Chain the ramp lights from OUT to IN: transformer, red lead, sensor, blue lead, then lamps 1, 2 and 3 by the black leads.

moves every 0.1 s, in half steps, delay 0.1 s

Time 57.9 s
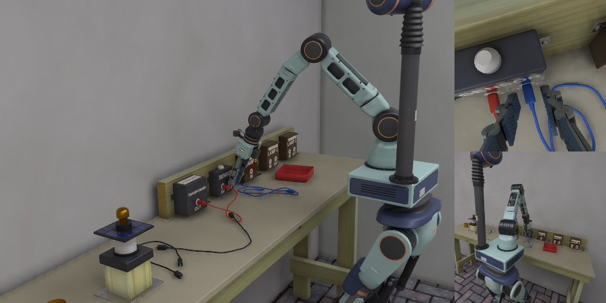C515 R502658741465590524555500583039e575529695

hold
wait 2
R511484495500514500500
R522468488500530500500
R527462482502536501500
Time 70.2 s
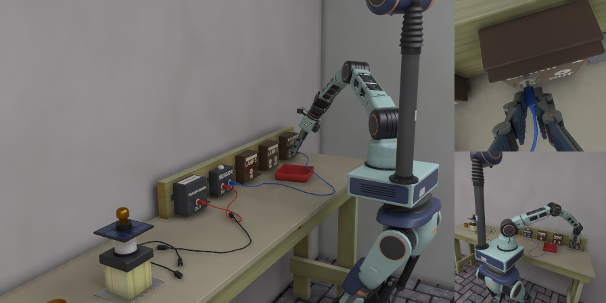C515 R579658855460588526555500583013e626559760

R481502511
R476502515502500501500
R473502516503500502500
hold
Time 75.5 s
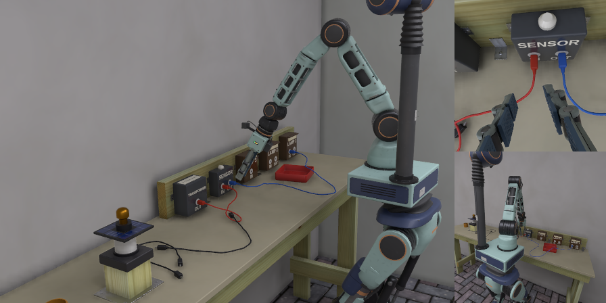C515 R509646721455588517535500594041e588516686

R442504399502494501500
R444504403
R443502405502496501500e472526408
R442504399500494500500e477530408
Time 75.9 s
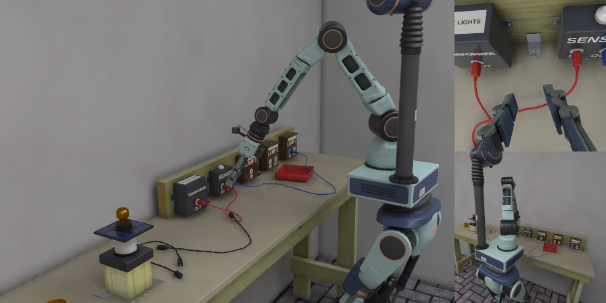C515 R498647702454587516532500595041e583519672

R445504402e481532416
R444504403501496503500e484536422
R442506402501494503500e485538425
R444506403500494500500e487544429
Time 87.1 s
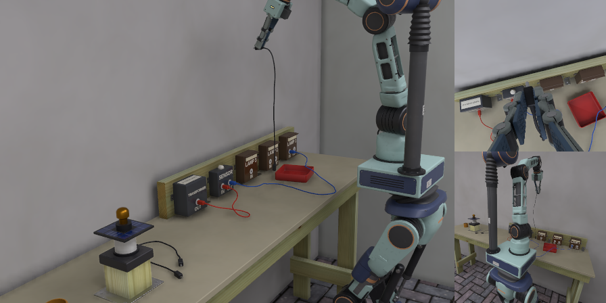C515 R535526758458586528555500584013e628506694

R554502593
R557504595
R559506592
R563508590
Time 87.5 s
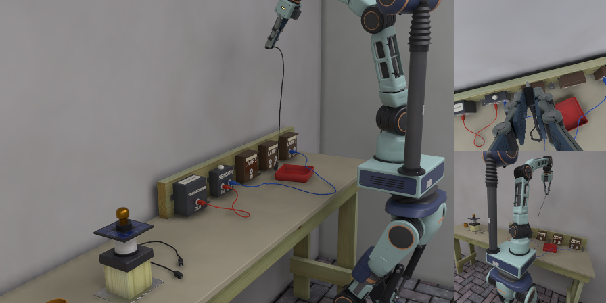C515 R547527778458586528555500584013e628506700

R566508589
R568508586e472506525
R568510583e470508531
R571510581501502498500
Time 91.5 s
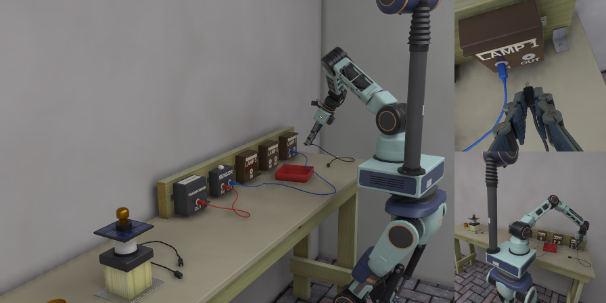C515 R596651856458587527555500583013e606547763

R487532508e493522510
R492518504
R494510501
R497506501
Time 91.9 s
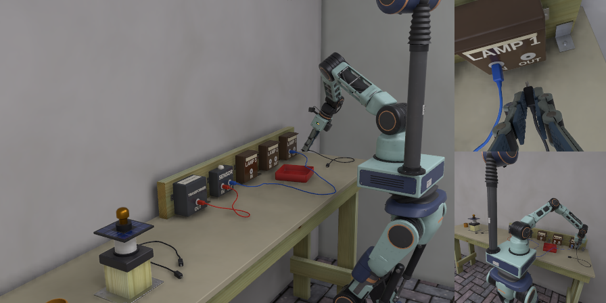C515 R593658858459587527555500583013e605553766

hold
hold
hold
R494496513502500501500
R486494524
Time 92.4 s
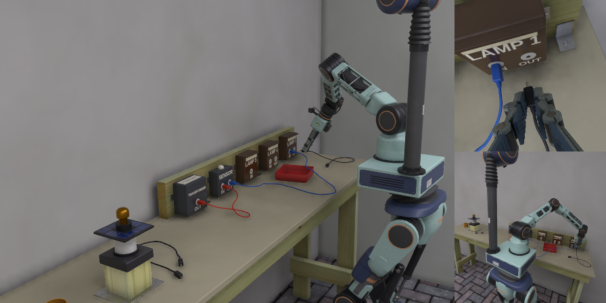C515 R593658858458587528555500583013e605554766

R482496527
R482498524
R481502518501502503500
R481504514
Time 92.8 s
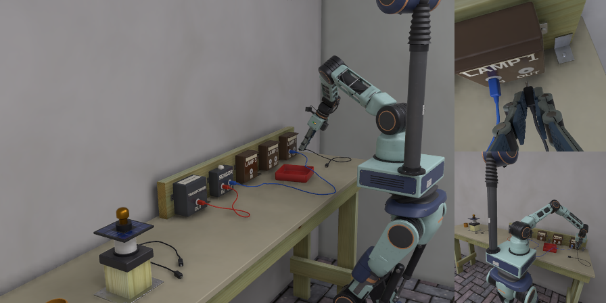C515 R589657864458586528555500583013e605557768

R485506509502500501500
R487506508
R485504509
R482500512
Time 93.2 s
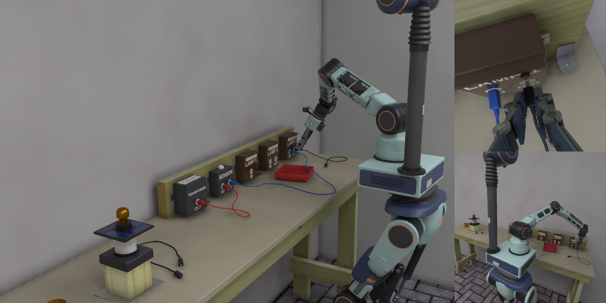C515 R586658866458586529556500583013e604559769

R477500513
R473500516502500504500
R477500513
hold
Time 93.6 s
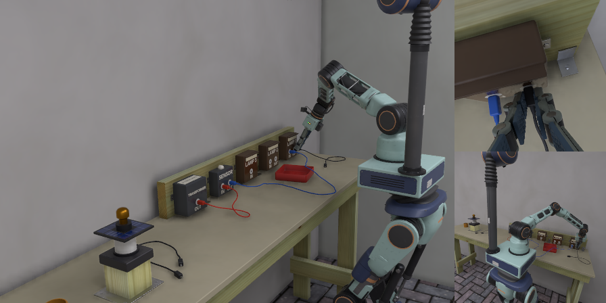C515 R585658867458586528556500583013e604561770

hold
R491498506502500501500
R500498500501500498500
R503498499e493500496
hold
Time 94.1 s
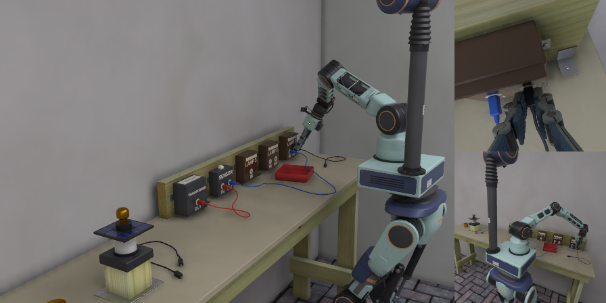C515 R585658867458587528556500583013e604560769

hold
hold
R500498500500500500528
hold
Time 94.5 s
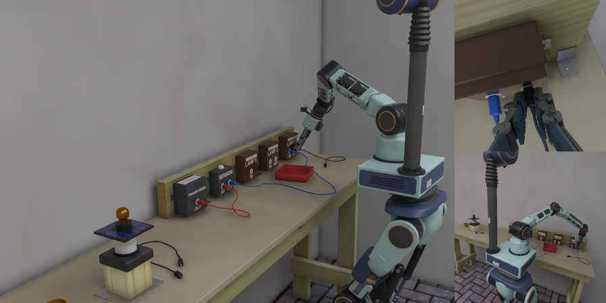C515 R585658867458587528556500583013e603561769

hold
hold
hold
hold
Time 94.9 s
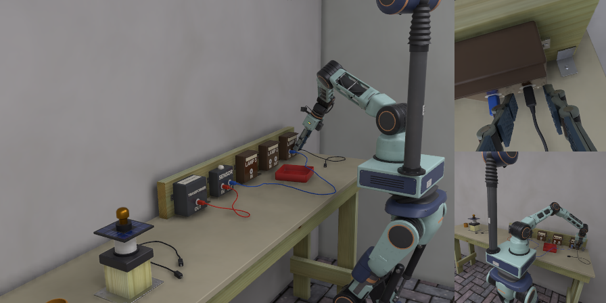C515 R585658867458587528556500583041e604561769

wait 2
R511480491498484499500
R522462481498470499500
R529456478500464500500
R525464476498462499500
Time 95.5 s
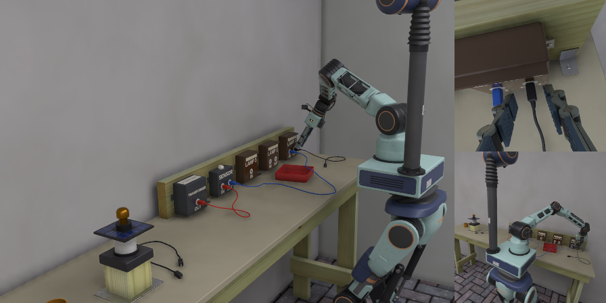C515 R588653864455587522544500590041e608558770

R525472473498462499500
R526478474498462499500
R525482473498462499500
R522488474498462499500
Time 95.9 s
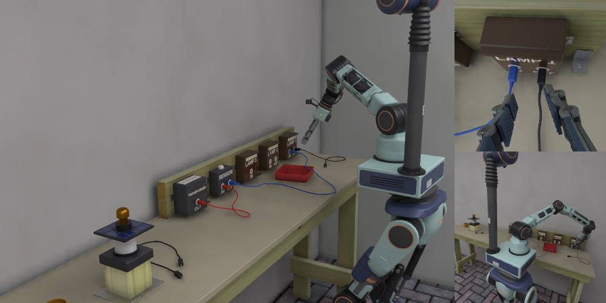C515 R594647859452588508516500599041e614556773

R520492473500462500500e514510512
R521496471500462500500e512512510
R521498471499462497500
R521502471499462497500
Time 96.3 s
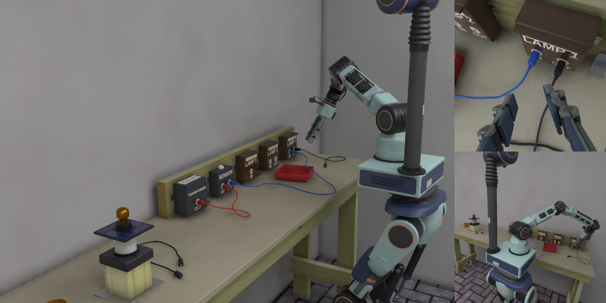C515 R599645853453588494488500599041e618558775

R520502473500462500500
R521504471500464500500
R521506471499462497500
R519508472499462497500
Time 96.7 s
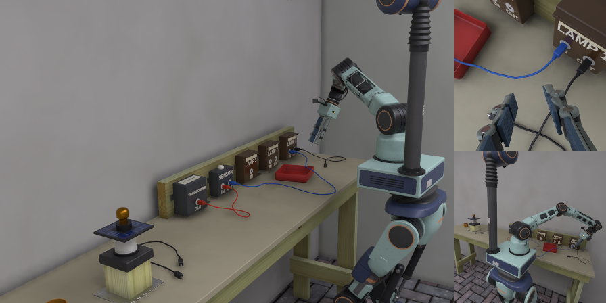C515 R603646847456588483463499593041e620559776

R518510473500462500500
R518510473500464500500
R515510477501464498500
R514510478501462498500
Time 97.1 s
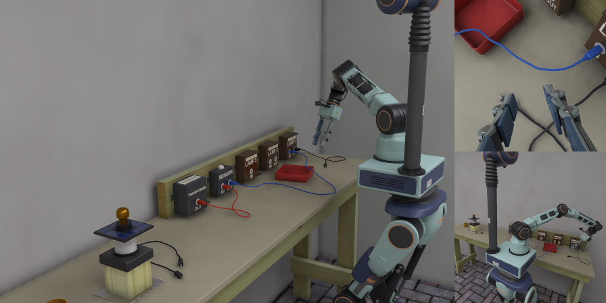C515 R607648841464589472439500579041e621562777

R514512478500462500500e492518504
R514514478498462499500
R510518481501462498500
R511518483501464498500
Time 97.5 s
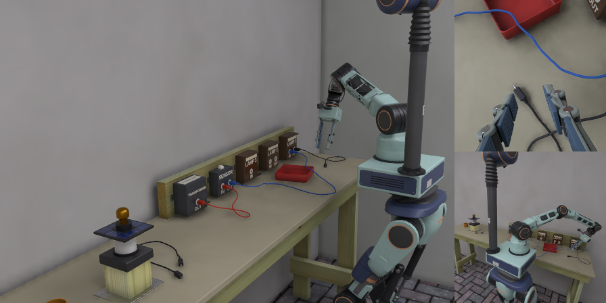C515 R610651836475589463417500555041e619565778

R510520485501464498500
R506520487500464500500
R502518489500470500500e499506502
R502516494500478500500e507500500
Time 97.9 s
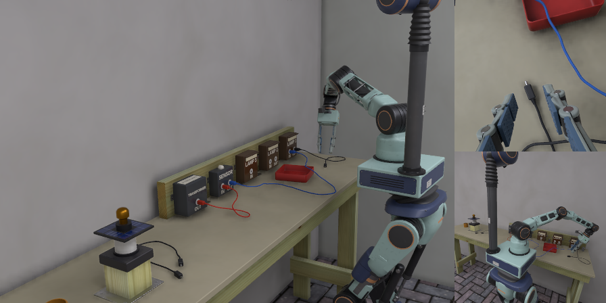C515 R612655833486590458405500531041e617568779

R501510498503486499500e503498502
R501506498500490500500e506498499
hold
hold
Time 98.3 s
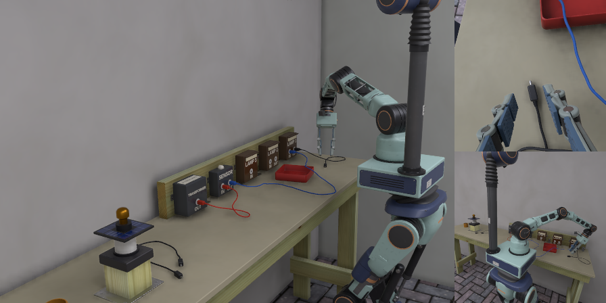C515 R612657832491590457402500521041e619568779

hold
hold
R497526498500500500496
R494550494500502500492
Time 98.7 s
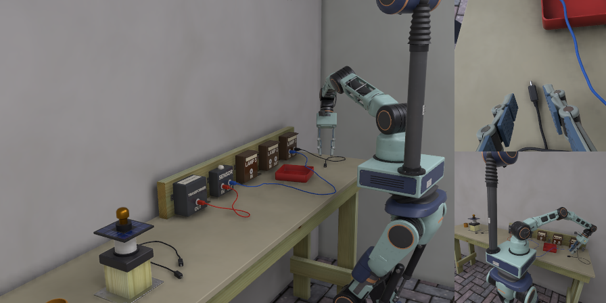C515 R612657832491590457402500521041e619568779

R496552492
R499536494500500500495
R501522496
R499516497
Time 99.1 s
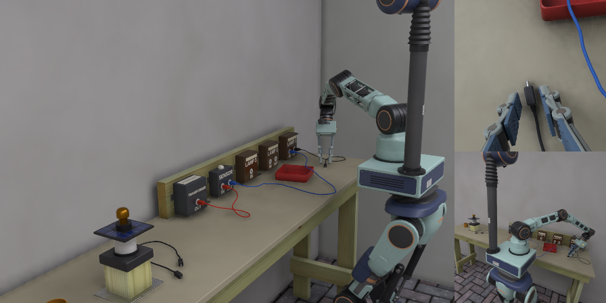C515 R611667831491590457402500521029e618572780

hold
R500502500
R500500500502500501471
hold
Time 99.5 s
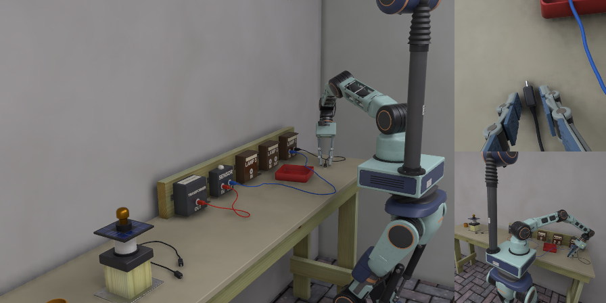C515 R611669831491590457402500521028e618573780

hold
hold
hold
hold
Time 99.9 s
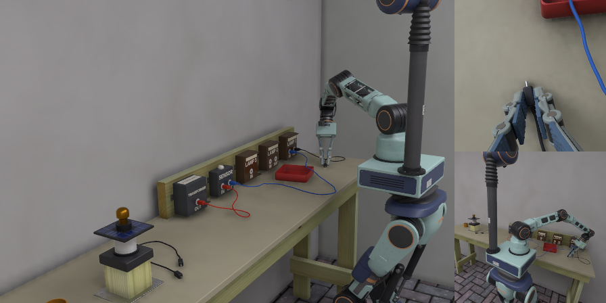C515 R611669831490590458402500521013e618572780

hold
hold
R498480499500516500500
R497462498500530500500
R492452497500536500500
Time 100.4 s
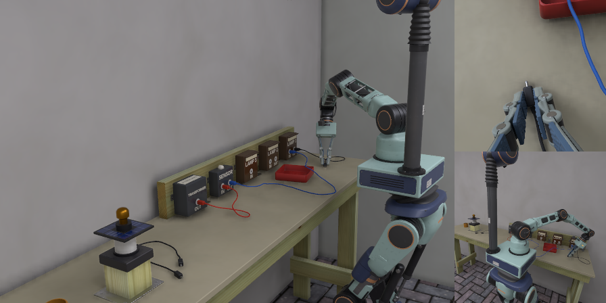C515 R611666830487590458404500529013e618567779

R487456494498536499500
R482460491498538499500e491456477
R479464488500538500500
R474468488500536500500
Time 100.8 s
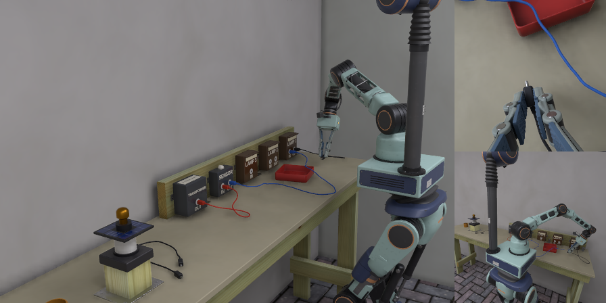C515 R608658829477590463414500551013e618560776

R472472484498536499500
R467476481498536499500
R461478479500536500500
R458482477500536500500
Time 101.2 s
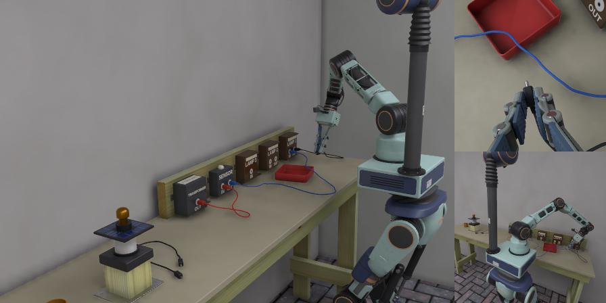C515 R602652825468590470432500573013e616549769

R457486474500538500500
R452490471501538498500e471460452
R448492470499536497500
R442494469498536499500
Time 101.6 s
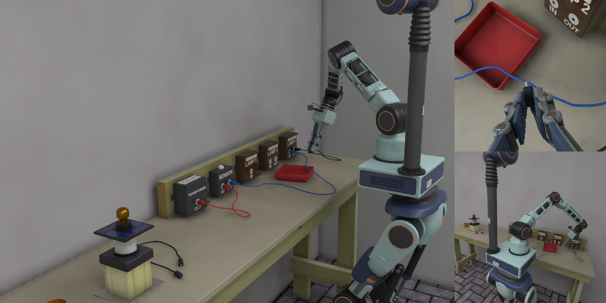C515 R591648819460590482459500591013e610538757

R444496468500538500500
R446498469500538500500
R447502472500536500500
R447506475500536500500
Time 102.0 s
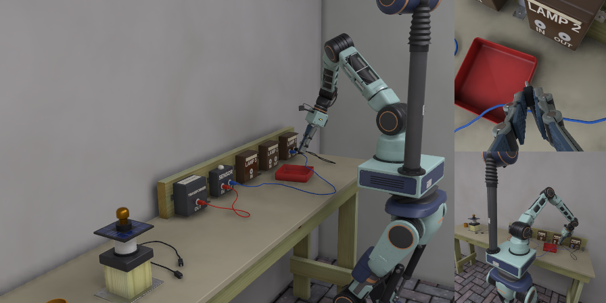C515 R578648812457590494486500599013e605531747

R452506478500538500500e476484456
R456508480500538500500e475488457
R456512483500536500500
R460516488500536500500
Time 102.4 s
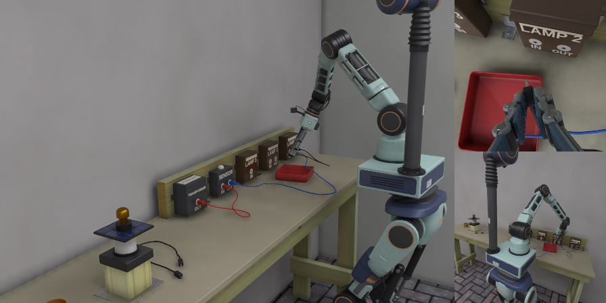C515 R568650807457590506514501599013e601528738

R462520492500538500500
R466524494500538500500
R471524497500534500500
R477522502500528500500
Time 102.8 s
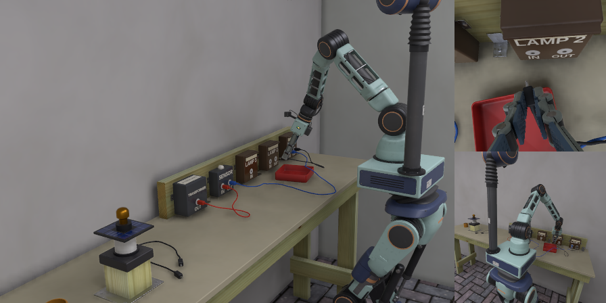C515 R561654806460590516538501592013e597529734

R485518505500522500500
R492514504502516501500
R496508502502510501500
R498504499
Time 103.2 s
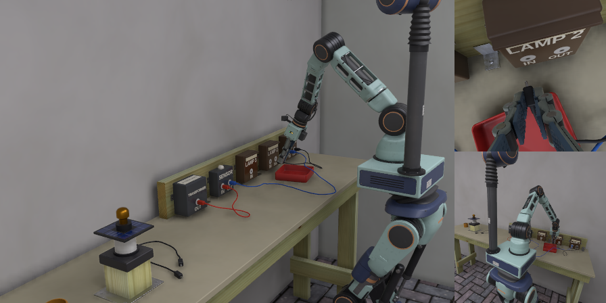C515 R557658806463590523555501584013e593531732

R498502499
hold
hold
R495498511
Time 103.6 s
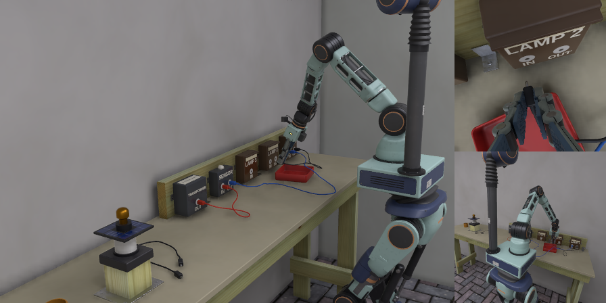C515 R557658806463590524556501583013e593531732

R488496521
R485498523
R483498518501502498500e481516500
R483500515e482514498
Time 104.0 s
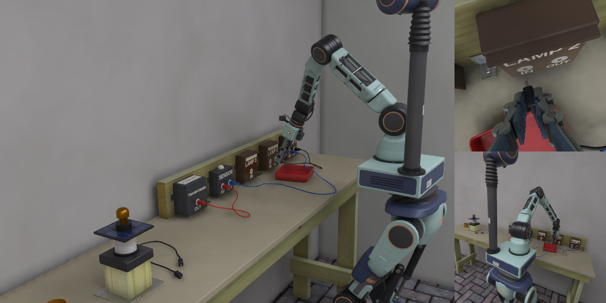C515 R554658811464590524556501583013e590534733

R482502512e487514501
R485506512
R486506510
R486504507
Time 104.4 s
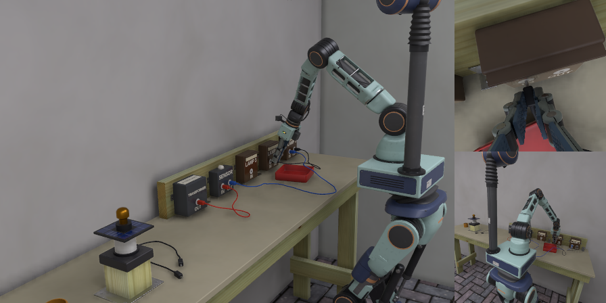C515 R551659813464590524556500583013e588537733

R485500509501500503500
R480500513
R477500513
R481498511
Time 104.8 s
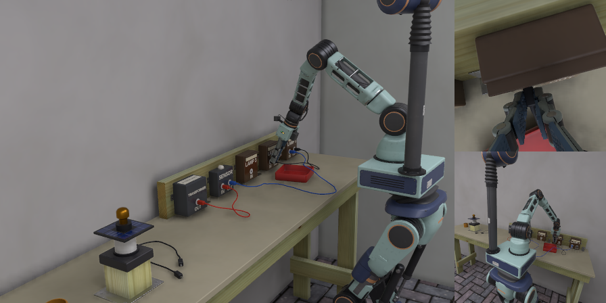C515 R550659814464590524556501583013e587538734

hold
hold
R491500506502498501500
R502500501
R503500499500500500500
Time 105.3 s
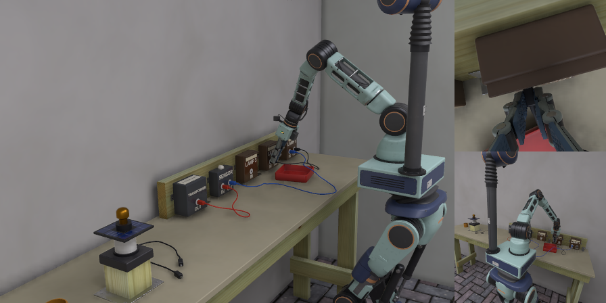C515 R550659814464591523556501583013e587538734

hold
hold
hold
hold
R500500500500500500528
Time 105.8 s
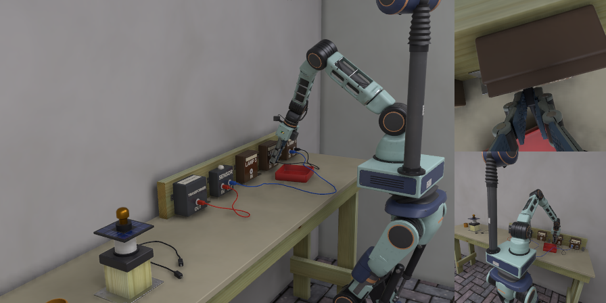C515 R550659814464591523556501583013e587538734

hold
hold
hold
hold
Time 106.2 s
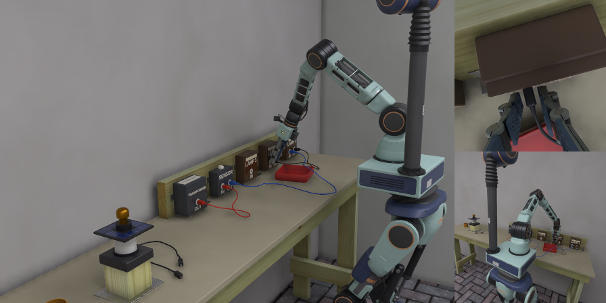C515 R550659814464591523556501583038e587538734

hold
hold
hold
R511478495
R520454487503500502500
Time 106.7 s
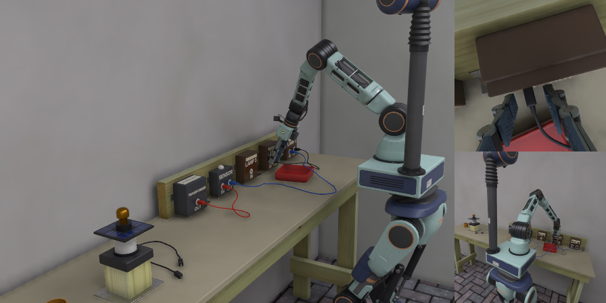C515 R550657814464591523556501583041e588536733

R529436481504498505500e534450467
R534430477504498505500e541446463
R538430475502500504500
R542432473502500504500
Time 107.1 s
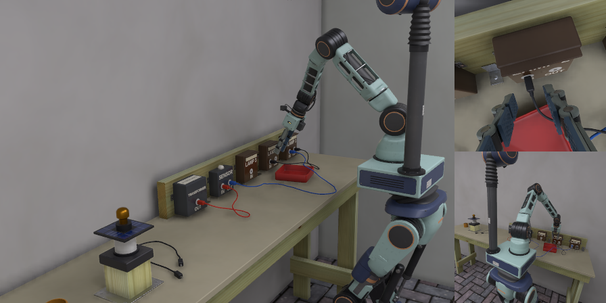C515 R557645809461588526555500583041e595527728

R545436472502500504500
R542444473502500504500
R524468482
hold
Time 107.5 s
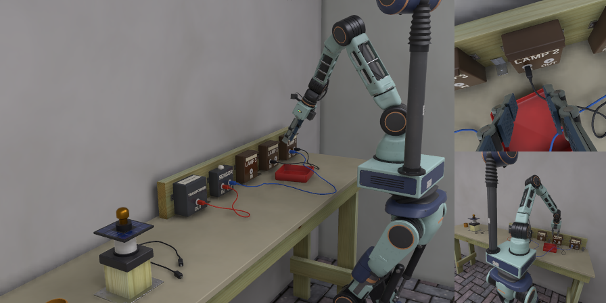C515 R566632803458586528556500583041e608516719

R499502502
hold
hold
hold
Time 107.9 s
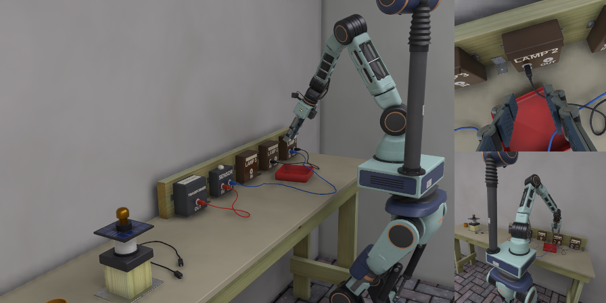C515 R566631803459587527555500583041e609515719

B500502500
B500505500
B499510500
B498515500
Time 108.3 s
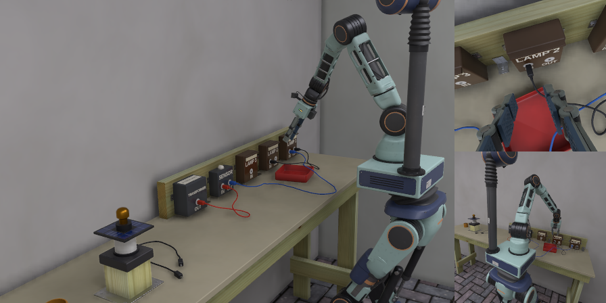C515 R565631802459587527555500583041e609515718

B498521500
B498525500
B497528499
B497531499
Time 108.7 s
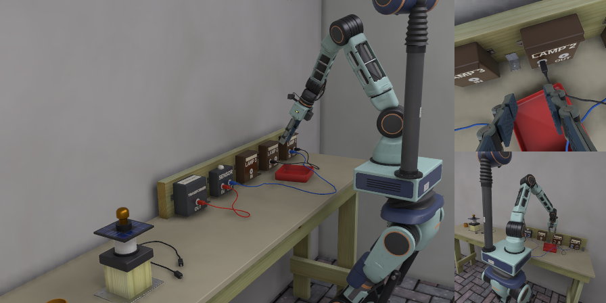C515 R559631793459587527555500583041e602515708

B497535500
B497536500
B497536499
B497536499
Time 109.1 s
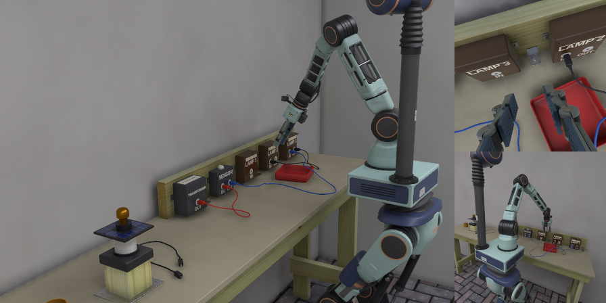C515 R551631780459587528556500583041e594515696

B496535500
B496534500
B497531500
B498528500
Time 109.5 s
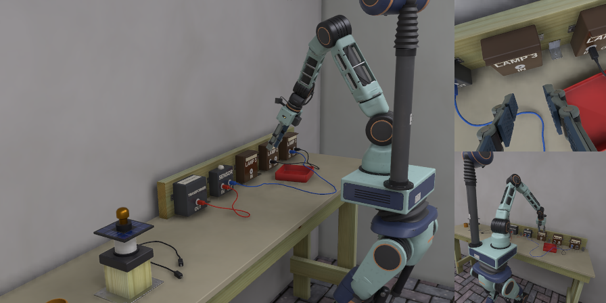C515 R542631768459587528556500583041e586515683

B498524500
B498520499
B499515499
B499509500
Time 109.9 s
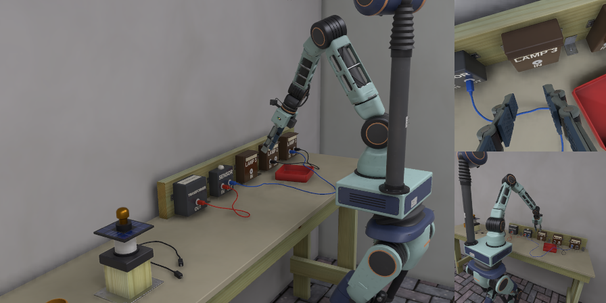C515 R538631761459587528556500583041e581515677

B500504500
hold
hold
hold
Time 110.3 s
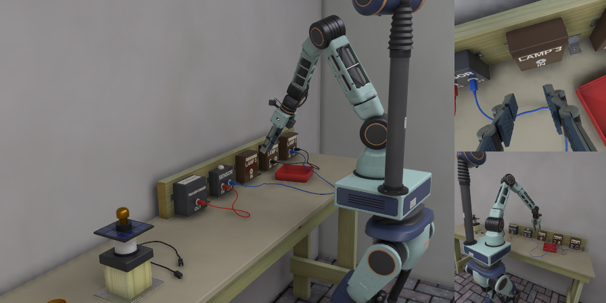C515 R537631760459587528556500583041e580515675

hold
R485500468500492500500
R466502435500484500500
R456504411500476500500
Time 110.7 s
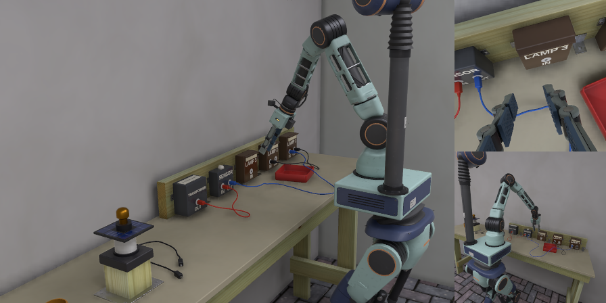C515 R535632755458587526552500585041e581514674

R453506404500472500500
R451506400500470500500
R448508397498468499500e508492474
R448508397498466499500e501496477
